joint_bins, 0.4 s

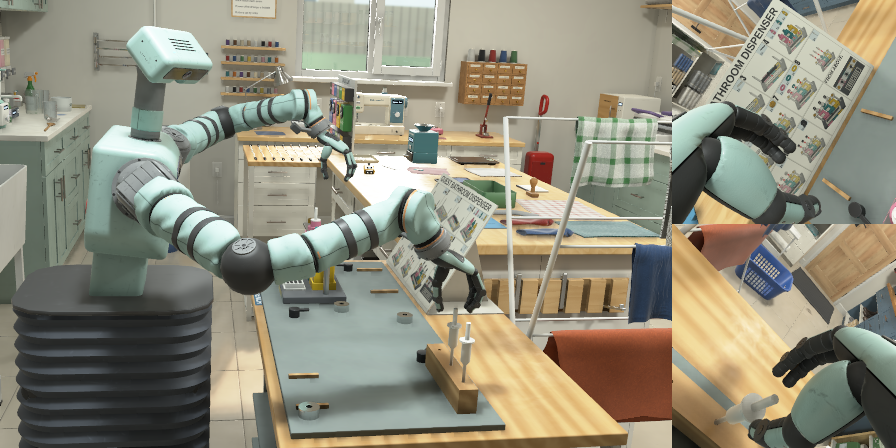R joints 49 66 -19 81 87 -87 39, 602 -429 170, 0 0 -100, 100 0 0, 40, tips 12 13 104, 20 65 105, 6 66 105. L joints 73 84 -43 114 109 -84 55, 499 257 275, 1 0 -100, -94 35 -1, 41, tips 13 -13 104, 20 -66 106, 6 -66 105. Torso joints 248. Base. Camera 156 -1682 631, 17 96 -24, 99 -17 5

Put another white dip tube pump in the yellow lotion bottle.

125 127 128 127 125 132 126 117 129 130 128 128 126 128 128 126 128 128 128 128 128 128 128 128 128 128 128 128 128 128 128 128 128 128 128 128 128 128
